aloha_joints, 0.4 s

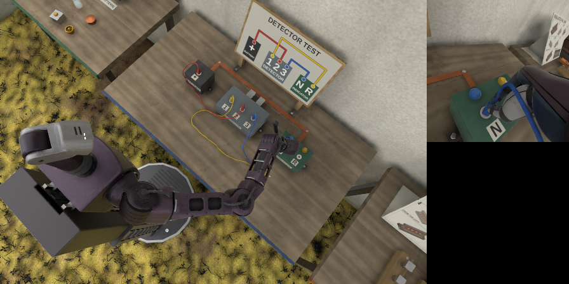R joints 54 46 -62 66 29 -61 94, 623 -374 111, 24 13 -96, 51 -86 1, 0, tips 12 30 104, 14 45 106, 5 38 53, -9 35 48, -18 34 43. Torso joints 768. Base. Camera 178 -332 1204, 21 17 -96, 67 -74 1
[0.937, 0.798, -1.084, 1.160, 0.511, -1.066, 1.645, 0.00, 0.012, 0.030, 0.104, 0.014, 0.045, 0.106, 0.005, 0.038, 0.053, -0.009, 0.035, 0.048, -0.018, 0.034, 0.043, 0.768, 0.000, 0.000, 0.000]

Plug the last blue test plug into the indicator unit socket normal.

[0.936, 0.798, -1.083, 1.162, 0.508, -1.067, 1.647, 0.05, 0.013, 0.024, 0.104, 0.013, 0.053, 0.105, 0.005, 0.037, 0.059, -0.009, 0.034, 0.052, -0.018, 0.034, 0.047, 0.768, 0.000, 0.000, 0.000]
